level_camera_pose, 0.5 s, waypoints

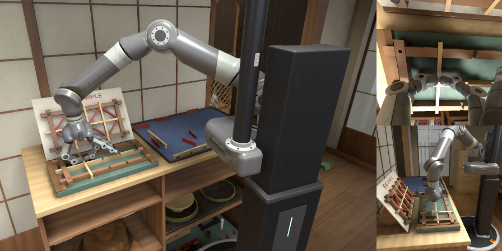R -407 586 939, 4 100 3, 83 -5 56, 0, tips 0 -14 158, 30 126 155, 0 10 160, -30 126 156. Base. Camera 1432, 1 41 91, 100 -3 0
R398646485504600503583495556000t500500500i500500500m500500500r500500500 B500500500

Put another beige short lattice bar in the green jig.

R398646485504600503583495556012t500493500i500499500m500507500r500499501
